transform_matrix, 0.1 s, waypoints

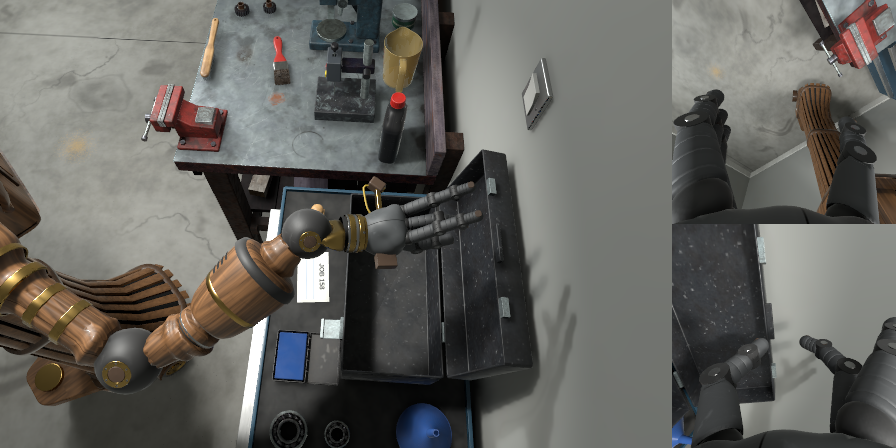R 667 -752 369, 79 -59 -16, 13 -9 99, 36, tips 0 -28 145, 23 103 129, 0 26 146, -23 103 129. L 435 370 337, 0 0 -100, 0 -100 0, 126, tips 0 76 145, 23 -74 147, 0 -74 147, -23 -74 147. Camera 332 -849 1004, 29 33 -90, 75 -66 0
right matrix: 0.595 0.129 0.794 0.667 0.804 -0.095 -0.587 -0.752 0.000 0.987 -0.160 0.369; gripper: 0.036; thumb: 0.000 -0.028 0.145; index: 0.023 0.103 0.129; middle: 0.000 0.026 0.146; ring: -0.023 0.103 0.129
left matrix: 1.000 0.000 0.000 0.435 0.000 -1.000 0.000 0.370 0.000 0.000 -1.000 0.337; gripper: 0.126; thumb: 0.000 0.076 0.145; index: 0.023 -0.074 0.147; middle: 0.000 -0.074 0.147; ring: -0.023 -0.074 0.147

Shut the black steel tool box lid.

right matrix: 0.635 0.179 0.751 0.663 0.772 -0.176 -0.611 -0.754 0.022 0.968 -0.250 0.355; thumb: 0.000 -0.027 0.144
left matrix: 1.000 0.000 0.000 0.435 0.000 -1.000 -0.001 0.370 0.000 0.001 -1.000 0.338
